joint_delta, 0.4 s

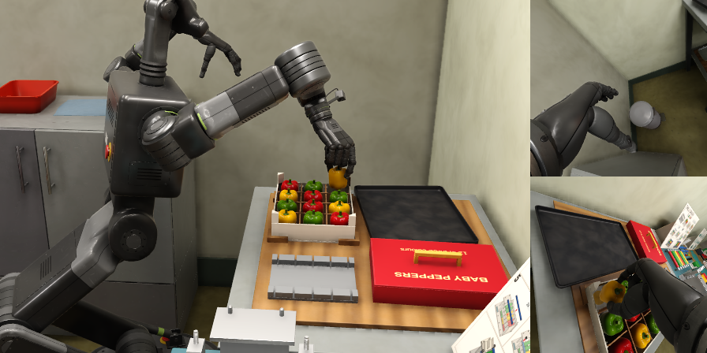R joints 132 16 -122 100 95 -94 140, 503 -128 907, 0 0 -100, 40 -92 0, 27, tips 16 18 124, 15 75 125, 6 45 63, -10 43 56, -22 41 51. L joints -44 81 102 123 96 -99 24, 324 433 1050, 0 0 -100, -100 0 0, 96, tips 15 12 123, 21 -106 124, 4 -106 125, -13 -107 122, -28 -104 102. Torso joints 183. Base. Camera -146 -1572 1517, 28 89 -37, 96 -29 1

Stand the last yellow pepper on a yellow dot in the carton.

R461494484508469523533484t500509499i501492499m500500500r500499500l501499501 B500500500
